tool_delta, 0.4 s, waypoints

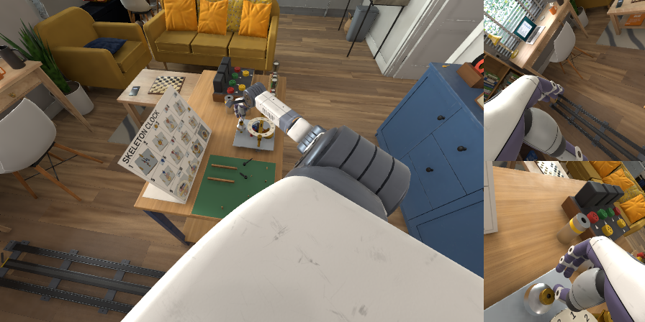R -5 634 709, 0 100 0, -40 0 92, 17, tips 15 33 123, 24 65 125, 6 65 125, -10 40 66, -21 39 60. L -477 245 113, 0 100 0, 78 0 -62, 96, tips 15 12 123, 21 -106 124, 4 -106 125, -13 -107 122, -28 -104 102. Base. Head -52 55. Camera 738, 0 82 57, 100 0 0

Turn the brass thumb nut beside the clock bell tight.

R505477501500500500507t501493501i500500500m500500500r500500499l500500500 L499500500 B500500500
